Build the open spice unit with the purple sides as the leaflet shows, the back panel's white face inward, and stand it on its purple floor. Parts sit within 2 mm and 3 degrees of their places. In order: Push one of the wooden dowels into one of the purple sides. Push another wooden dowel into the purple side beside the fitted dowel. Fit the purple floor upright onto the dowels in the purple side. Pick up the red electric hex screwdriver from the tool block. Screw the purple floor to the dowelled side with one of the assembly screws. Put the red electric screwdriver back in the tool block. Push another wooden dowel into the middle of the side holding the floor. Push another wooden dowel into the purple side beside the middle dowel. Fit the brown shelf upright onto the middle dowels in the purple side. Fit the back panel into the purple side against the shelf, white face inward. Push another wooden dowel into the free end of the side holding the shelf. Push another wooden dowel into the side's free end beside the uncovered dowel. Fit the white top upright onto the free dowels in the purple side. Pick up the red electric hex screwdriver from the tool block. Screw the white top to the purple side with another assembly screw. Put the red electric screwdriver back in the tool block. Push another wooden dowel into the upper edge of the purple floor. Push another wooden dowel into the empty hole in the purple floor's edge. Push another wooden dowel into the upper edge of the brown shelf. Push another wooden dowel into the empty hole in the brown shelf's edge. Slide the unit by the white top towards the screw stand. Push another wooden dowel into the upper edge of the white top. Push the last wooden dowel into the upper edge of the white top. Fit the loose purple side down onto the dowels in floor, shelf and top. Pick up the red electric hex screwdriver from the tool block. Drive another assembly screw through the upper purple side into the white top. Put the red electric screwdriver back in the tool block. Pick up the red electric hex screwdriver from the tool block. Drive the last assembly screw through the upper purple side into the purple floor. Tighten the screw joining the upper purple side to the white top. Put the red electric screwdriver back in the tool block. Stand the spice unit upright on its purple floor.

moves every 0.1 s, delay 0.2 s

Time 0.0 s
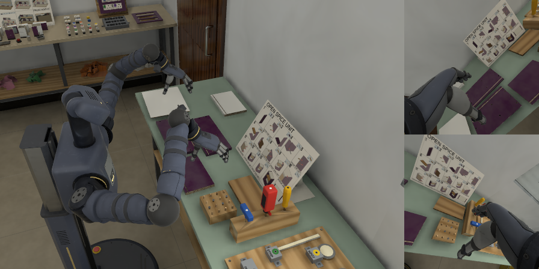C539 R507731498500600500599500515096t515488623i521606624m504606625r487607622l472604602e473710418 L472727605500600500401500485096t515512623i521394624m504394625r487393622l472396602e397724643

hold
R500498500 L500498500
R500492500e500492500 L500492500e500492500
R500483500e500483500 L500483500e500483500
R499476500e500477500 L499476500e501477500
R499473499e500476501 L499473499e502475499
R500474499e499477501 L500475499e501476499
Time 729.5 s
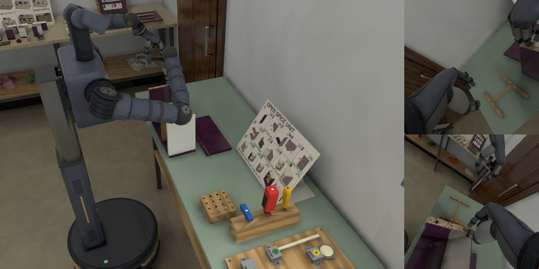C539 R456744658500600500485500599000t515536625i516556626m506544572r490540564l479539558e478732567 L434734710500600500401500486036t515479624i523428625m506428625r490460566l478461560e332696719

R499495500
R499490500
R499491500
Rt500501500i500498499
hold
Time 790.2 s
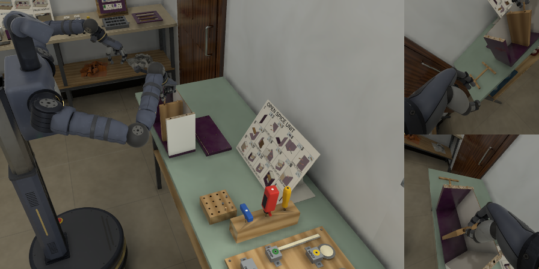C539 R455741613494600498536504593000t515537625i516557625m506544571r490540563l479539557e438722518 L386734689500600500401500486036t515479624i523428625m506428625r490460566l478461560e284696699

hold
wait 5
R500501499
R500503498
R500504498
R499503499
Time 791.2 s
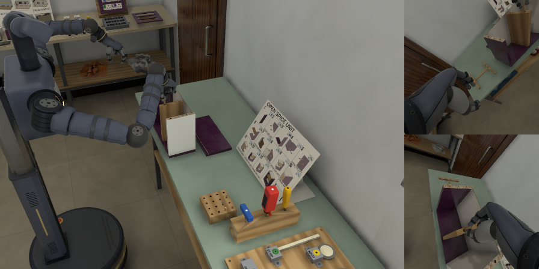C539 R455742613493600498537504593000t515537625i516557625m506544571r490540563l479539557e438722518 L386734689500600500401500486036t515479624i523428625m506428625r490460566l478461560e284696699

hold
R500500500
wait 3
R500501500
R500503500t501503499i500499500r500501499
R500504500
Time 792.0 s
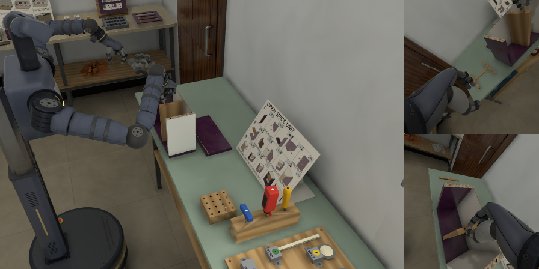C539 R455743612493600498537504593000t515537625i516557625m506544571r490540563l479539557e438723517 L386734689500600500401500486036t515479624i523428625m506428625r490460566l478461560e284696699

R500504500
R500503500t500501499
R500501500r500500501
R500495500t499501500i500498499l500500501
R499491500
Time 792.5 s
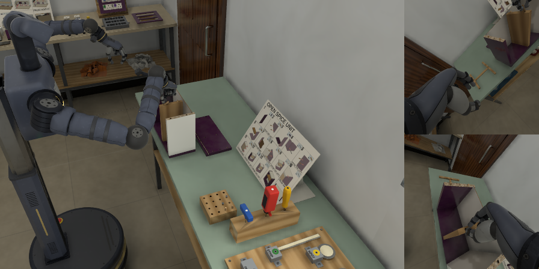C539 R455745613493600498537504593000t516540624i516556626m506544571r490541562l479539557e438724517 L386734689500600500401500486036t515479624i523428625m506428625r490460566l478461560e284696699

R499492500t500502501i501496500m500500503r500499503l500500503
Rt500503501i500498501
Ri500497500
Rt500503499l501500500
Rt500503499i500497499m500500499r500500499l501500499
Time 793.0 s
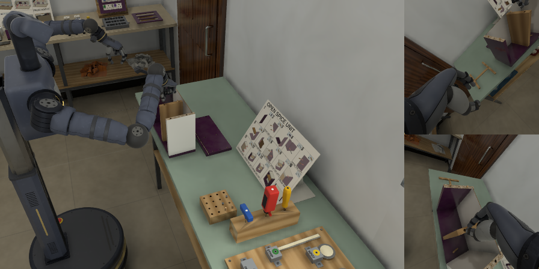C539 R455742613493600498537504593000t515541625i516554626m506544573r490540566l478539559e438723518 L386734689500600500401500486036t515479624i523428625m506428625r490460566l478461560e284696699

hold
Rm500500498r500501498l500500499
Rl500500499
hold
hold
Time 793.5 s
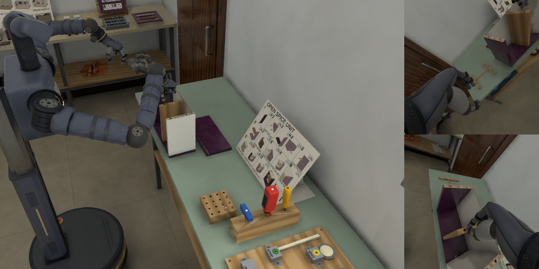C539 R455742613493600498537504593000t515541625i516553626m506544572r490540564l479539558e438723518 L386734689500600500401500486036t515479624i523428625m506428625r490460566l478461560e284696699

hold
Lt500502500i500497501m500502500
Lt500510502i499487503m499513492
Lt500522501i496476501m499526473
Lt500528499i493472498m500526462
Lt500524497i494479496m501513464
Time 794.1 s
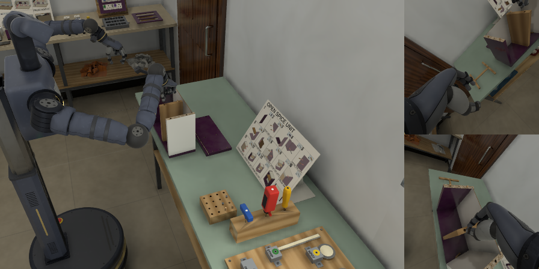C539 R455742613493600498537504593000t515541625i516553626m506544572r490541564l479539558e438723518 L386734689500600500401500486042t515485625i523420627m505436620r490460566l478461560e284696699

Li496489497m501502478
Li498497499m501501490
Lm500501494
R500499500 Lt500495501i499502500
R500489499t500501499i500499499 L503508489500499500500t500486502i500510502
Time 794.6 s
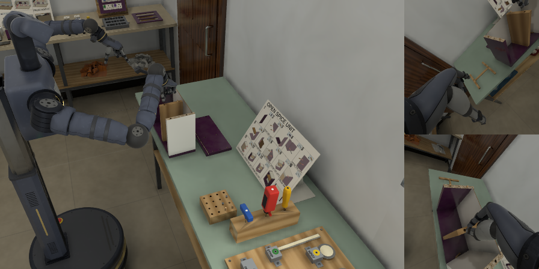C539 R455742613493600498537504593000t515541625i516553626m506544572r490541564l479539558e438723518 L386734689500600500401500486072t515512623i516395624m506455578r490460566l478461560e284696699

R501474497t500495500i499504500m500500501r500500501l500500501 L507518475500498500500t500484500i500512501
R506472485500502500500t500490500i499509500m500500502r500500502 L509525466499497500500t500487496i500515495
R511481468500505499500t500490500i499509500l500500502 L509526463499497500500t500491491i500512491
R516489455500506499500 L509526463500497500500t501489484i501513483
R517494449500507499500 L510525462500497499500t501491486i501511487
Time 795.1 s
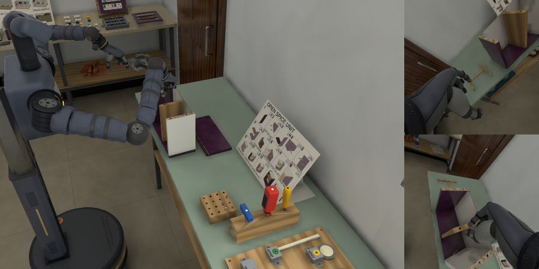C539 R457733608493600498539504592001t515535625i516559626m506544573r490541565l479539559e439719517 L389742679500600499402500482045t515494622i515412623m506456575r490460566l478461560e288700700

R518497449500507499500 L510525463499497499500t501488490i501510492
R518498450500507500500 L509525465499497500500t500495498i500499500
R518498451500507500500 L510524466500497500500t500496499i500503499m500500498r500499498l501499498
R517500451500507499500 L511523466500497500500t500497500i500505500m501500500r500499500l501500500
R517503451499507499500e484497462 L511521466500497500500i500503499m501500500
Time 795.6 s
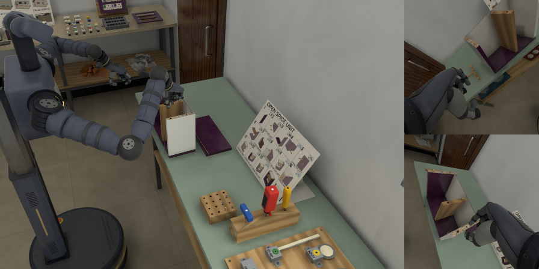C539 R466730582495600500551503586008t515531624i515563625m506544574r490541566l478539560e436718496 L395756659501600498403500477025t516480607i516424609m506456574r490460566l478461560e303717702

R517506451499507499500e483495464 L512520466500498500500i500504500m500500501r500500501l500500501
R517509452500506499500 L513519467500498500500t500498500i500502500
R516514455500506499500 L513518469499498500500e533526483
R516518457500506499500 L513516470499498500500t500500499i500502499
R515520458500506500500 L514515470i500500499
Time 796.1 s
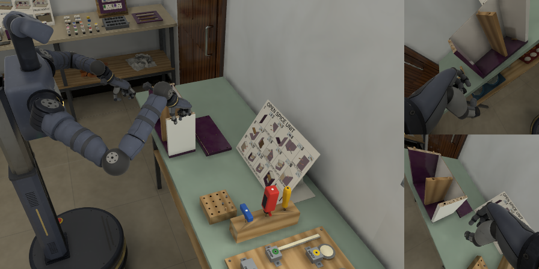C539 R476733556497600500561502579008t515531624i515563625m506544574r490541566l478539560e427717476 L401767641501600497404500472019t516477607i517430608m506456574r490459566l479461560e323736696

R514522459500506500500 L515515470500498500500
R514524460500506499500 L515514470t501499500
R514525460500506499500 L515513470500498499500
R514524460500505499500 L514513471i500500501
R514523461500505499500 L514514471499499500500e523512476
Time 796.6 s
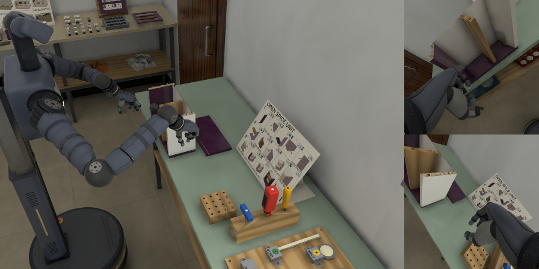C539 R484745534498600500569501572008t515531624i515563625m506544574r490541566l478539560e416717462 L410775625501600497405500469018t517476606i517430607m506456574r490459566l479461560e339748685

R514524461500506499500 L515514471499498500500e522511476
R514524460499506499500 L515513471e521511474
R514524460499506499500 L515513470500499499500e519510473
R510517472500504499500 L515514470500498499500e518509473
R504507489 L515514471
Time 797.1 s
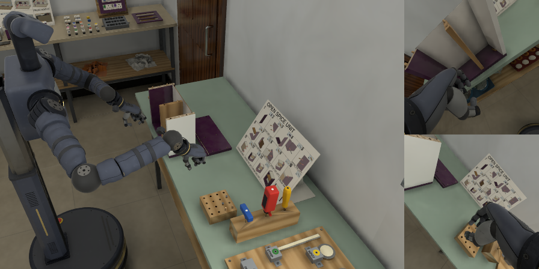C539 R492758512499600500577501564008t515531624i515563625m506544574r490541566l478539560e408715454 L418782609501600496406500466018t517476606i517430608m506456574r490459566l479461560e352755671

L514514471499498500500
L515513471
L515513471500499500500
L515513471500498500500
L517513475
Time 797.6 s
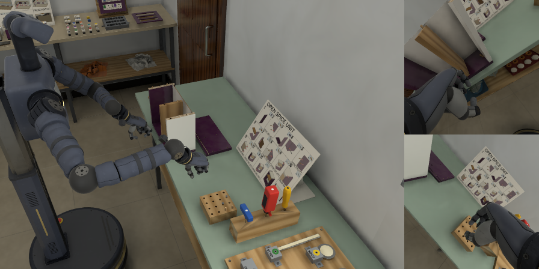C539 R494761507500600500578500562008t515531624i515563625m506544574r490541566l478539560e407714453 L426790593502600496407500463018t517476606i517430608m506456574r490459566l479461560e361760656

L519512481499499499500e511498481
L521510492
L522507502
L521505507
L520504508
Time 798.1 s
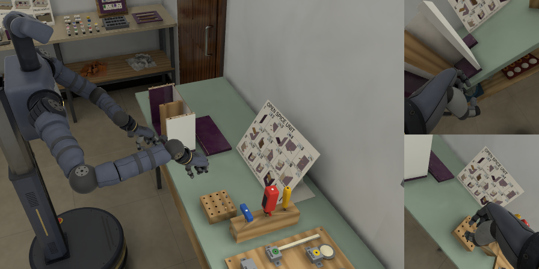C539 R494761507500600500578500562008t515531624i515563625m506544574r490541566l478539560e407714453 L437796584502600495408500461018t517476606i517430608m506456574r490459566l479461560e367760644

L514502506
hold
hold
L500500500
hold
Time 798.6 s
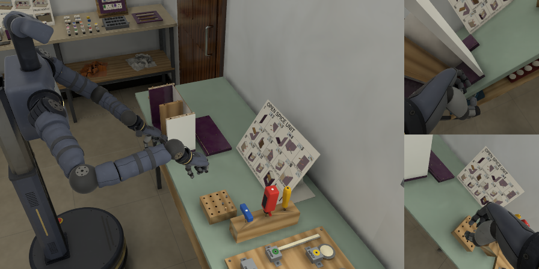C539 R494762507500600500578500562008t515531624i515563625m506544574r490541566l478539560e407714453 L444798587502600495408500462018t517476606i517430608m506456574r490459566l479461560e369758643

hold
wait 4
R482511508 L505501502
R465522516 L510502504
R457527519 L512501505
R457526519 L513501505499499500500
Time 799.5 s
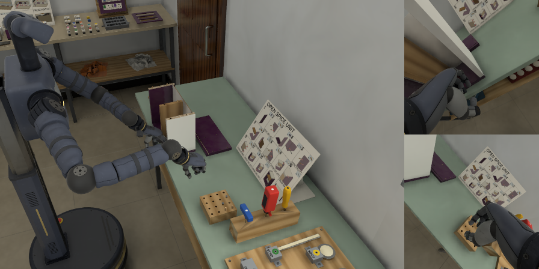C539 R489765509500600500578500562008t515531624i515563625m506544574r490541566l478539560e405713452 L446798587502600495408500461018t517476606i517430608m506456574r490459566l479461560e370758643

R458526519500500500500 L513501505
R459527519 L513502505
R458527519500501500500 L513502504e505494500
R459526520 L512502503499500499500
R461527522 L512501504
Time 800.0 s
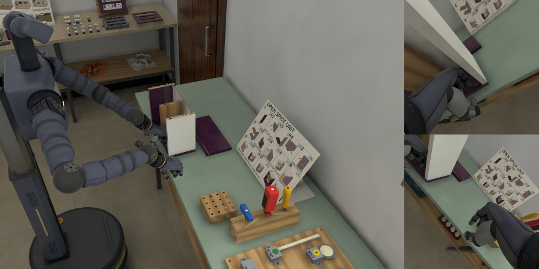C539 R469778518501600500578500562008t515531624i515563625m506544574r490541566l478539560e398707446 L452799590502600494408499461018t517476606i517430608m506456574r490459566l479461560e372756642

R465528523500500500500 L512502504498500499500
R471528525 L512502504498500499500
R476528528 L512502504498500499500
R480527530 L512501503498500499500
R484527531e507539517 L511501503497500499500
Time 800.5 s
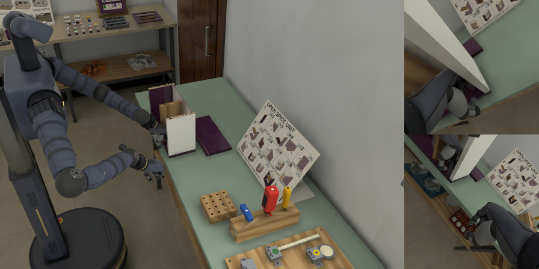C539 R448794531501600500579500562008t515531624i515563625m506544574r490541566l478539560e398713447 L459800592503600492408500461018t517476606i517430608m506456574r490459566l479461560e374754641

R486527532499500499500 L510502502497500498500
R487527532 L510503501496500498500
R487528532 L509503500496500498500e503497501
R487527532 L509503500495500498500e504495503
R487527532500501499500 L508503500495500498500e503496503
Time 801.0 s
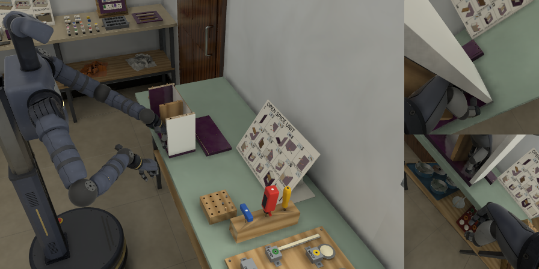C539 R439809548501600499579500562008t515531624i515563625m506544574r490541566l478539560e401735457 L465801592506599486408500461018t517476606i517430608m506456574r490459566l479461560e375753640

R488525530 L507504499495500498500e502497502
R492515519 Le502498502
R497505506
hold
hold
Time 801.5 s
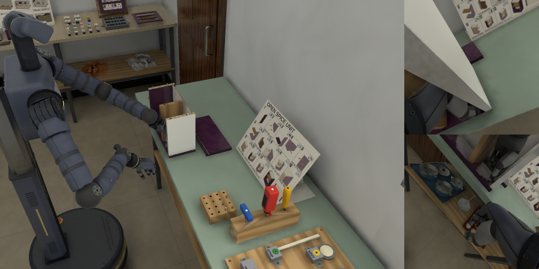C539 R434820562502600499579499561008t515531624i515563625m506544574r490541566l478539560e399753469 L469803592509597479408500461018t517476606i517430608m506456574r490459566l479461560e376751641

L500500500
hold
hold
hold
hold
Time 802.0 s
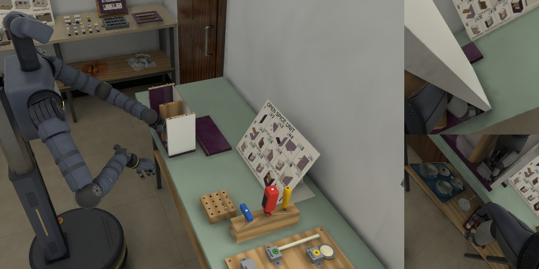C539 R434820561502600499579499561008t515531624i515563625m506544574r490541566l478539560e399753469 L469803592509597479408500461018t517476606i517430608m506456574r490459566l479461560e376751641

hold
hold
L500500499
hold
hold
L500500500
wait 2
L501501499499500499500
L502502498
L501503498
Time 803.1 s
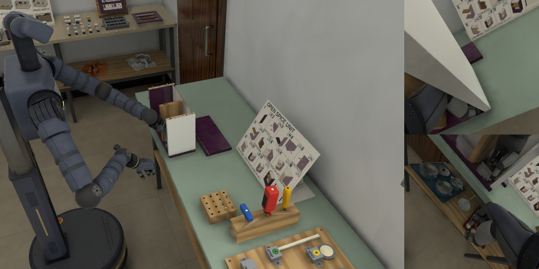C539 R434820561502600499579499561008t515531624i515563625m506544574r490541566l478539560e399753469 L469803592509597479408500461018t517476606i517430608m506456574r490459566l479461560e377751641

L500503499e502496501
L500503500e503494504
Le503494504
L499501502501500501500
L499500503502500501500
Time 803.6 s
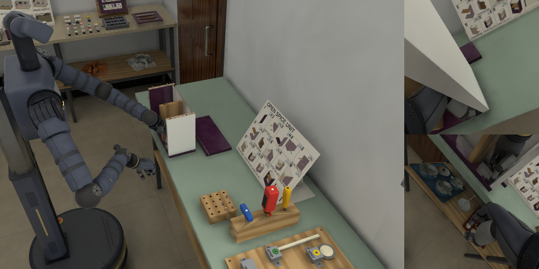C539 R434820561502600499579499561008t515531624i515563625m506544574r490541566l478539560e399753469 L469804591510597478408500461018t517476606i517430608m506456574r490459566l479461560e377750641

L498500503503500501500
L498500503504500502500
L498500503504500502500e504495500
L498500502504500501500
L498500503504500501500e505492502
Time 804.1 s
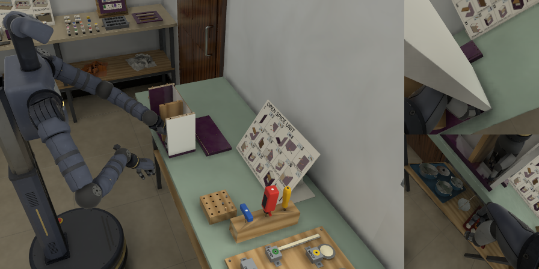C539 R434820561502600499579499561008t515531624i515563625m506544574r490541566l478539560e399753469 L469804592508598482408500461017t517476606i517430608m506456574r490459566l479461560e378749641

L498500503503500502500e506490502
L498501504503500502500e505491502
L498500503504500502500e505493500
L498500503504500501500e505493501
L498500502503500501500e505493501
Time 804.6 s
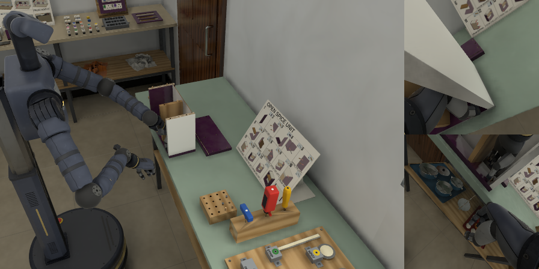C539 R434820561502600499579499561008t515531624i515563625m506544574r490541566l478539560e399753469 L467805594505599489408500461018t517476606i517430608m506456574r490459566l479461560e381745642

L499500502502500501500
hold
hold
hold
L501497499497500499500
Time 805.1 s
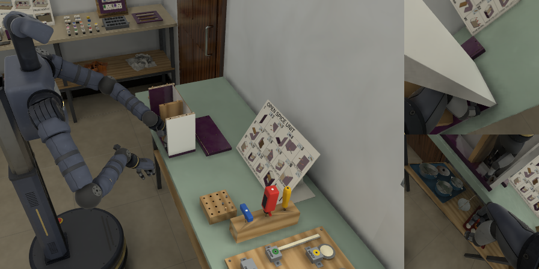C539 R434820561502600499579499561008t515531624i515563625m506544574r490541566l478539560e399753469 L467805595503600493408500461018t517476606i517430608m506456574r490459566l479461560e383742642

L502494497494500498500
L502496495492500497500
L503499493491500496500
L503501494491500496500
L502502494493500497500
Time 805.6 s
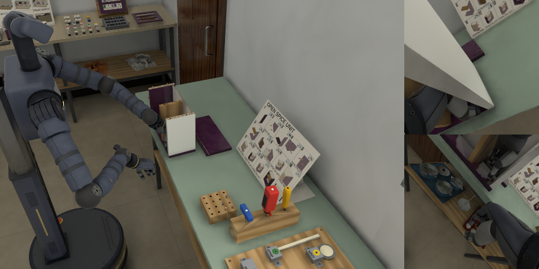C539 R434820561502600499579499561008t515531624i515563625m506544574r490541566l478539560e399753469 L468803593506599485408500461018t517476606i517430608m506456574r490459566l479461560e382743644

L501503496496500498500
L501504498
L500504500
L500503500
L499504501501500501500
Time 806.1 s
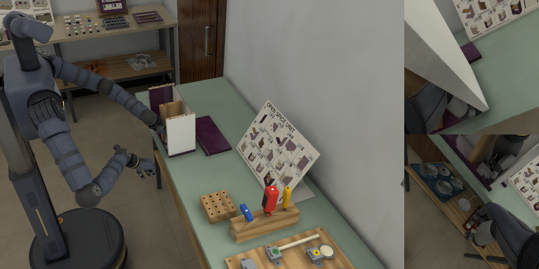C539 R434820561502600499579499561008t515531624i515563625m506544574r490541566l478539560e399753469 L469804591510597476408500461017t517476606i517431608m506456574r490459566l479461560e380746645

L499505502502500502500
L498504503504500502500
L497504505505500503500
L496504505506500503500
L496503505506500503500i499498502
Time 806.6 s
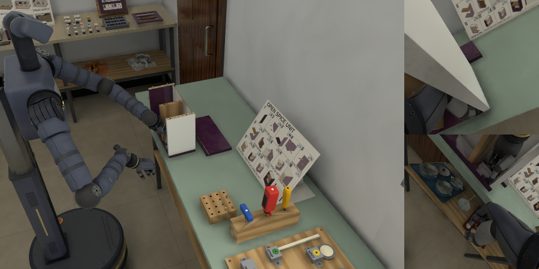C539 R434820561502600499579499561008t515531624i515563625m506544574r490541566l478539560e399753469 L469805592509598480408501461017t517476606i517431606m506456574r490459566l479461560e380745644

L495503504506500503500
L495504504506500503500
L495504503505500503500i499498502
L495504503505500503500e503495498
L494504502505500503500i499498503
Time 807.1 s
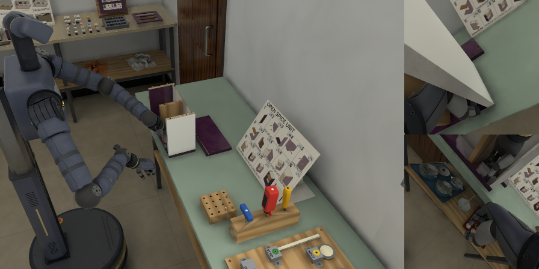C539 R434820561502600499579499561008t515531624i515563625m506544574r490541566l478539560e399753469 L467805594505599490408501461017t517476606i517431607m506456574r490459566l479461560e381744643

L494504502504500503500
L494504501503500503500
L495503500503500502500i500500501
Li500502499
hold
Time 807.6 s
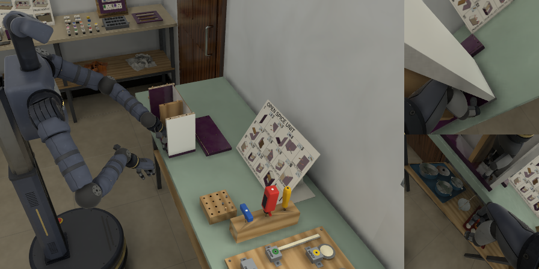C539 R434820561502600499579499561008t515531624i515563625m506544574r490541566l478539560e399753469 L464806595502600497408500461018t517476606i516429609m506456574r490459566l479461560e382743643

Li501503498
Li500501499
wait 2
L502495501499499500500t499506500i499493500
L503491501498498500500
L507491500496497498500
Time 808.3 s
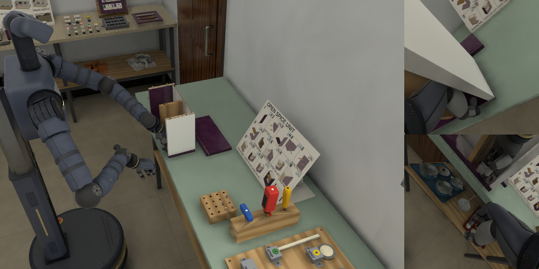C539 R434820561502600499579499561008t515531624i515563625m506544574r490541566l478539560e399753469 L463806595501600498408500461017t517476606i517431608m506456574r490459566l479461560e382743642

L510494499495496497500
L511497498493496497500
L510499498492496497500e502498500
L508502497493496497500e503496500
L505503498495497497500e502497500
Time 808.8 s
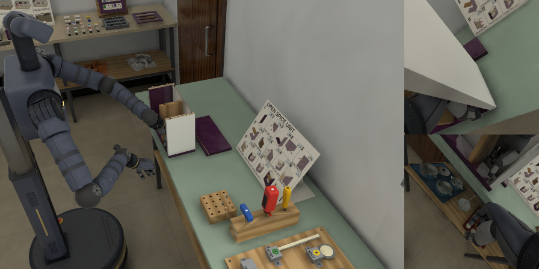C539 R434820561502600499579499561008t515531624i515563625m506544574r490541566l478539560e399753469 L468802595504599490410500456026t517481606i516424608m506456574r490459566l479461560e383742642

L502504498
L500505500
L500506500
L500505500
L500504500
